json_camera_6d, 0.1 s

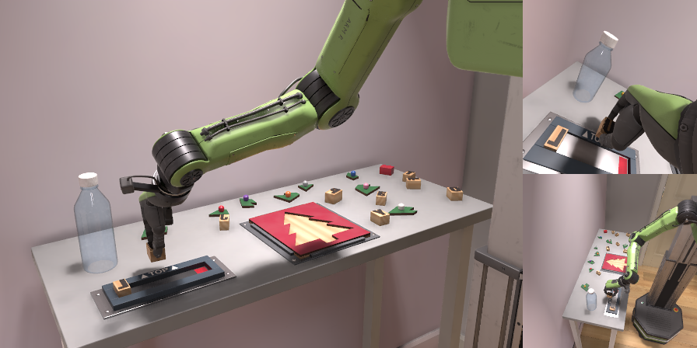R -194 127 931, -6 94 33, -42 -33 85, 18, tips 15 24 124, 15 68 125, 6 44 63, -10 42 56. Base. Camera 491, -3 -94 -33
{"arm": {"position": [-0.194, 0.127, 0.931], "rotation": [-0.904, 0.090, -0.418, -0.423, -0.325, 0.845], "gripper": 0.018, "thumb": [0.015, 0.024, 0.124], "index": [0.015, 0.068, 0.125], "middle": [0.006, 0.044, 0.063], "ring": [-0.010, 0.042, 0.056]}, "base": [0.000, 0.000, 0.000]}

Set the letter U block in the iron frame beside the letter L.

{"arm": {"position": [-0.195, 0.126, 0.929], "rotation": [-0.904, 0.092, -0.417, -0.423, -0.324, 0.846], "gripper": 0.003, "thumb": [0.016, 0.036, 0.121], "index": [0.016, 0.055, 0.123], "middle": [0.006, 0.044, 0.063], "ring": [-0.010, 0.042, 0.056]}, "base": [0.000, 0.000, 0.070]}
